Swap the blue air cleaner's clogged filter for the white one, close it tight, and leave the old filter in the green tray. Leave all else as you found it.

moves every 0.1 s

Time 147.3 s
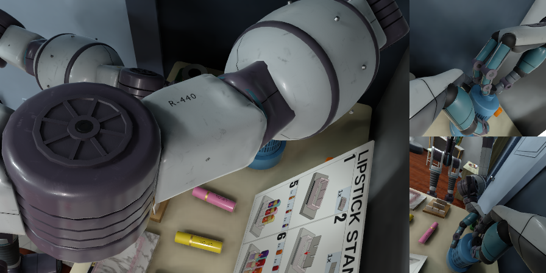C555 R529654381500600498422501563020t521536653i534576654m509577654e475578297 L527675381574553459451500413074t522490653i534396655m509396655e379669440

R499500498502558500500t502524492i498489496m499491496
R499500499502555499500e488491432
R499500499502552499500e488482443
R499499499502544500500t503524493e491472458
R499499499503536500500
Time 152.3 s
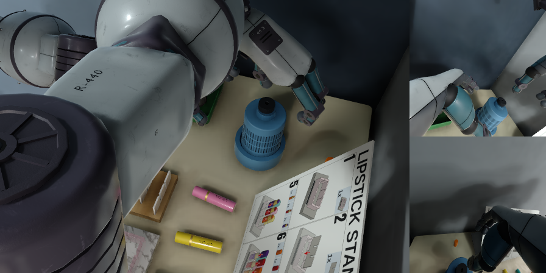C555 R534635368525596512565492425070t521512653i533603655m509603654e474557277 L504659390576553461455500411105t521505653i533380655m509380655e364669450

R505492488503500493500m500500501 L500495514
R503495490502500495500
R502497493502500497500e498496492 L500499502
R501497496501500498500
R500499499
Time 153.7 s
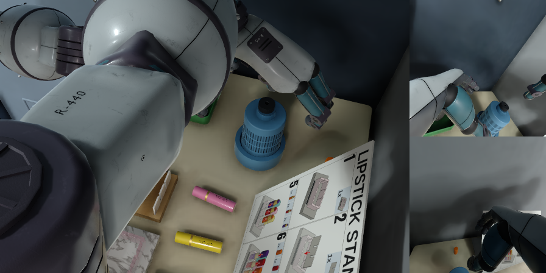C555 R535633365532594515565490424070t521512653i533603655m509603655e472555271 L504658392576553461455500411105t521505653i533380655m509380655e363669453

done
